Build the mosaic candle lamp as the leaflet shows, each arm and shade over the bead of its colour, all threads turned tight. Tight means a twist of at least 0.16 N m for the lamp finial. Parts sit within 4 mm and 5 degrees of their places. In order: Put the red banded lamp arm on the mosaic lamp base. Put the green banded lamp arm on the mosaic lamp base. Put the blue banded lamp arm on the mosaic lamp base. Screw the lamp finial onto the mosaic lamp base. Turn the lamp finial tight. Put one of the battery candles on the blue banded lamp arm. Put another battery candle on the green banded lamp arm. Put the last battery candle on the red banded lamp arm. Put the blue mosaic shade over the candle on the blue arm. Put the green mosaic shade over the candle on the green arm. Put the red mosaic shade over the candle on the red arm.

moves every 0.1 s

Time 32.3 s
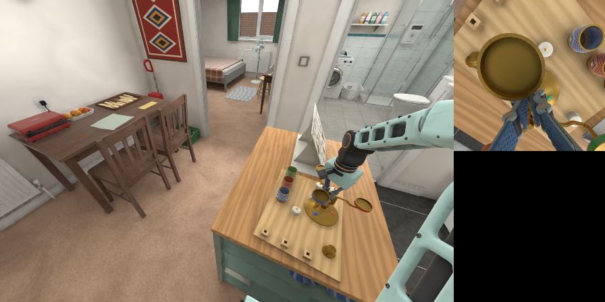C539 R598642347501600500449500586007e575522278

hold
hold
hold
hold
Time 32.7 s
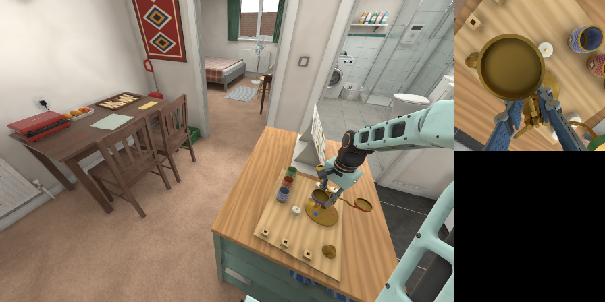C539 R597642347501600500449500586026e575522278

hold
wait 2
R500487500500500500516
R500472500
R500456500
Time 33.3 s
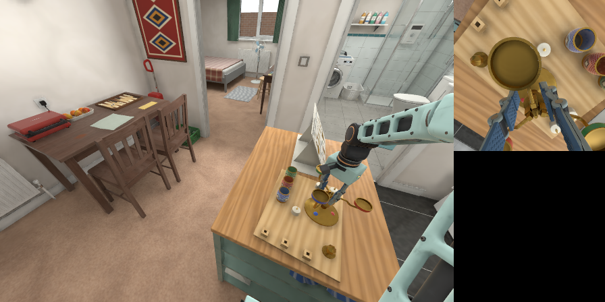C539 R597634347501600500449500586042e574520276

R501447499
R500443493500502500500
R499447484500504500500
R499467467500509501500
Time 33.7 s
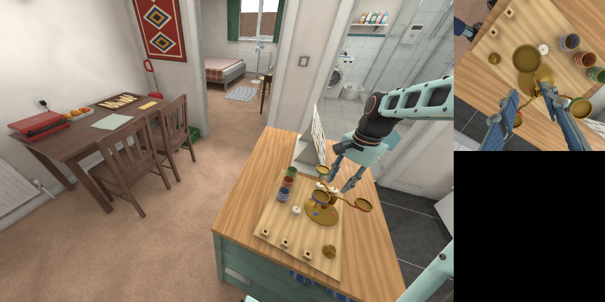C539 R597613344501600501451500587042e566513266

R498491452499513501500
R498515448499514501500
R498531451500513501500
R498543459499511501500
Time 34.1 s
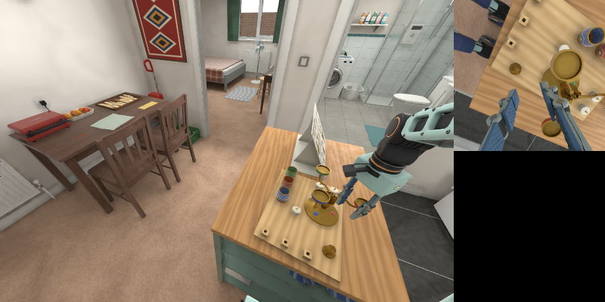C539 R597619321500600501471499596042e557508254

R498548468499509500500
R498554476499506500500
R499554484500504500500
R500550491
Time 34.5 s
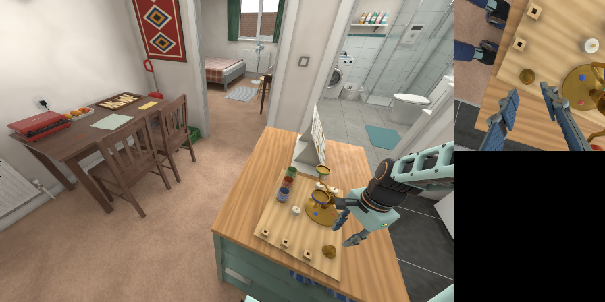C539 R596640312500600501479499598042e563509257

R500542496
R499531499
R499521500
R500511499
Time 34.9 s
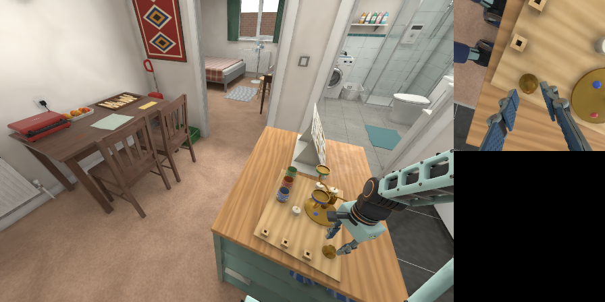C539 R596655311500600501480499598042e571514264

hold
hold
hold
R501508500
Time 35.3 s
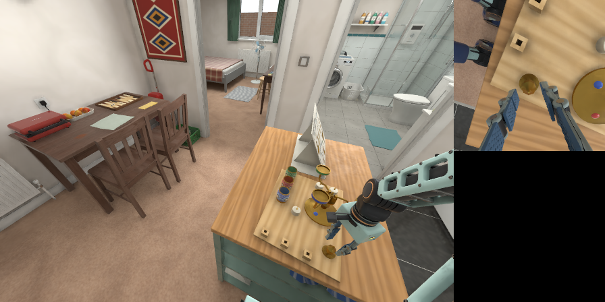C539 R596656311500600501480499598042e571514265

R502516500499501500500
R502521500
R501520500
R500517500
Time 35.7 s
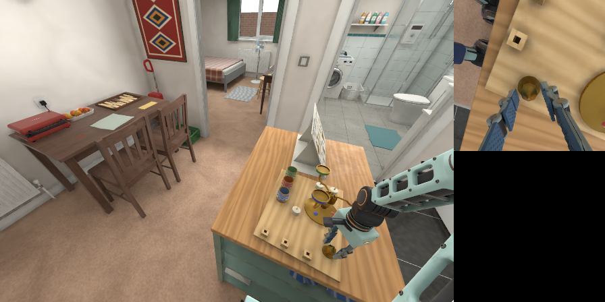C539 R597665311500600500481500598042e576518271

R499513500
R500507500
hold
hold
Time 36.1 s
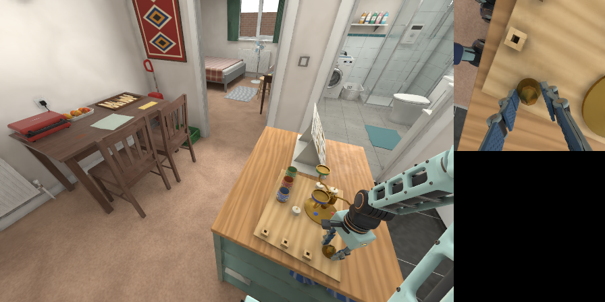C539 R597667311500600500481500598042e578520273

R500500500500500500460
R500500500500500500460
R500500500500500500461
hold
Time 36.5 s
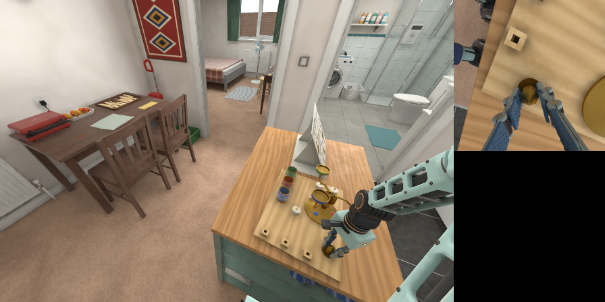C539 R597667311500600500481500598029e578520273

hold
hold
hold
hold
R500487500
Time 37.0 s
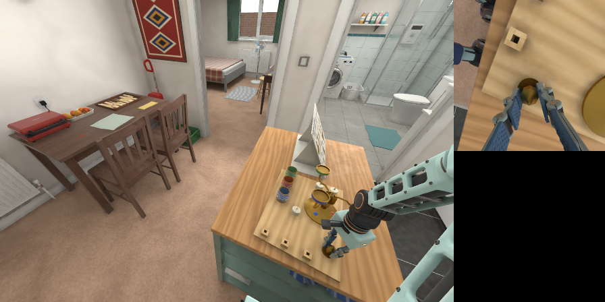C539 R597667311500600500481500598028e578520273

R500472500
R500457500
R500447502500499500500
R501443506500495500500
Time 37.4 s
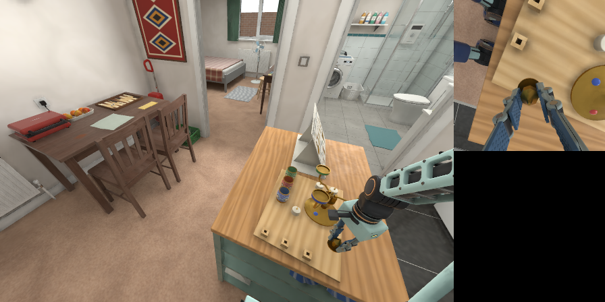C539 R597650311501600500480500598028e569512262

R503442512500490500500
R506447522500482501500
R509453532500474501500
R512460542499466500500
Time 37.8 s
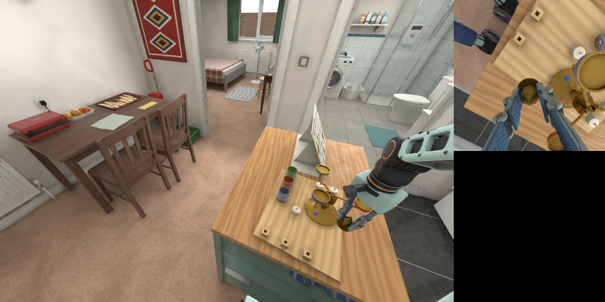C539 R598629318500600501460500592028e562509256

R512469546499462500500
R510482540500467500500
R509493530501475500500
R507498525501479500500
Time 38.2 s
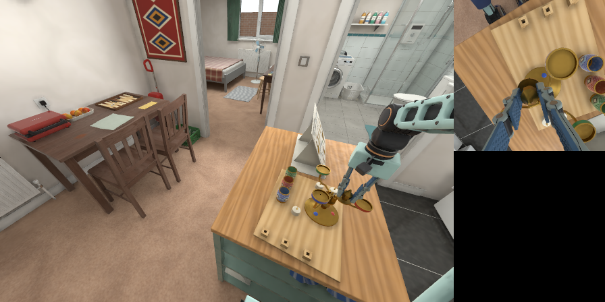C539 R603617335500600499421501561028e570513263

R506500525501479500500e531515507
R505508524500480500500e543521503
R506521520501483500500e545525505
R503528514501488500500e536523506
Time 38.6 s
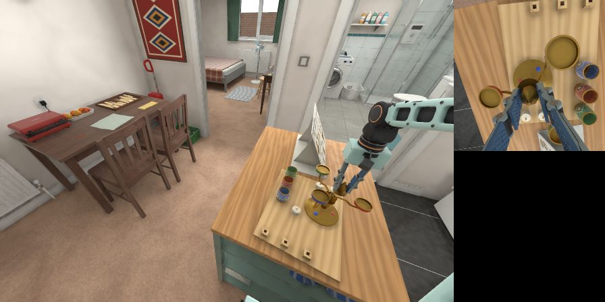C539 R605620345500600499406501535028e586522266

R501525507501495500500e525517503
R500516501e514510500
hold
R499501500
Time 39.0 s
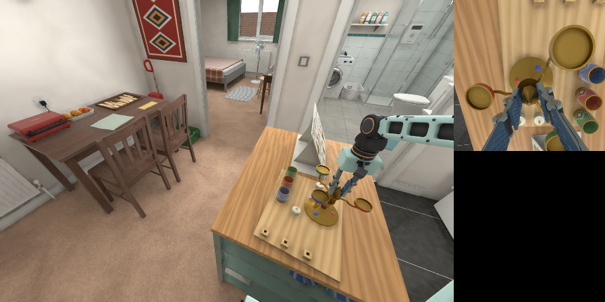C539 R606629348500600500404500528028e593527267

hold
hold
hold
R503500506500499500500
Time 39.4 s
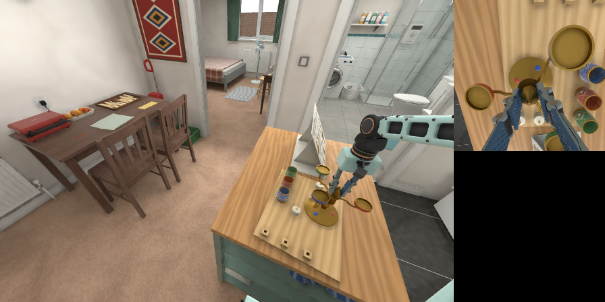C539 R606629348500600500404500528028e593527267

R505500511
R505503512
R503505508
R502503504
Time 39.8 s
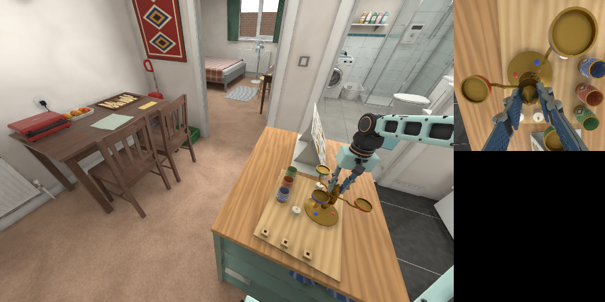C539 R608631353500600500404500527028e595530271

hold
R500499500
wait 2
R500501500
R500503500
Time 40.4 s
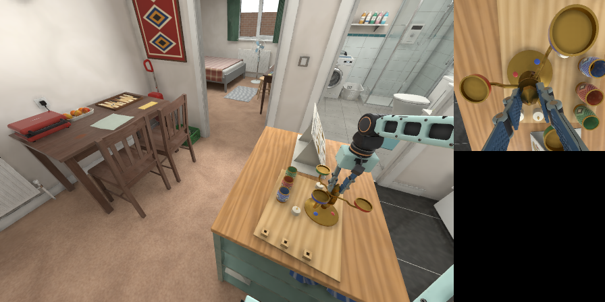C539 R608631353500600500404500527028e595531271

R500504500
R500503500
R500503500
R500503500
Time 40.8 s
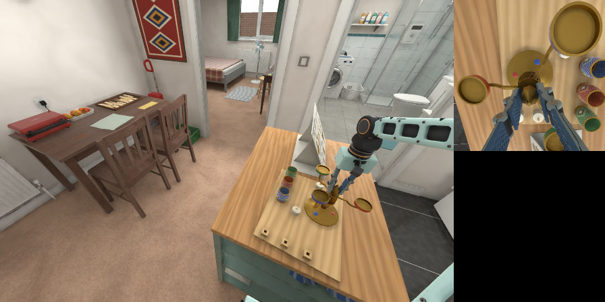C539 R608633353500600500404500527028e596531272

R500503500
R500504500
R500500500
hold
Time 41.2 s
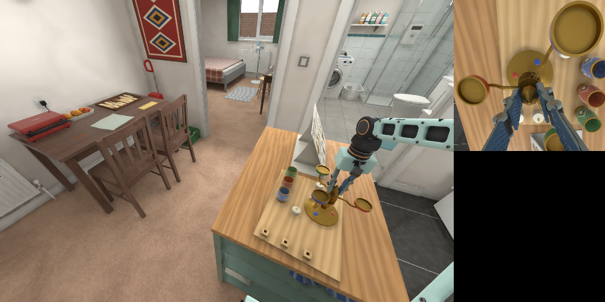C539 R608633353500600500404500527028e596531272

hold
hold
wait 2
R500500500500524500500
R500500500500549500500
